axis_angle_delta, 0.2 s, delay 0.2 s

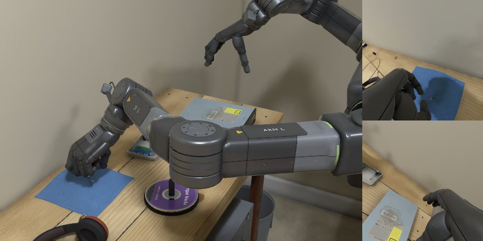R 479 -109 179, 0 0 -100, 100 0 0, 96, tips 15 -12 123, 21 106 124, 4 106 125, -13 107 122, -28 104 102. L 644 325 21, 9 -5 -99, -53 -85 0, 5, tips 18 -32 106, 18 -59 108, 7 -44 68, -10 -41 60, -21 -39 55. Camera 29 1051 664, 40 -79 -47, -89 -46 1

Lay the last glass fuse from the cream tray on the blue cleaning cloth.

right position: 0.0 0.0 0.0; rotation: 0.51 -0.75 0.42 0.1
left position: -1.3 -5.7 3.0; rotation: -0.27 0.28 0.92 8.8; gripper: 0.4; thumb: 0.0 -0.1 0.0; index: 0.0 -0.1 0.0; middle: 0.0 0.0 0.4; ring: 0.0 0.0 0.3; little: 0.0 0.0 0.4
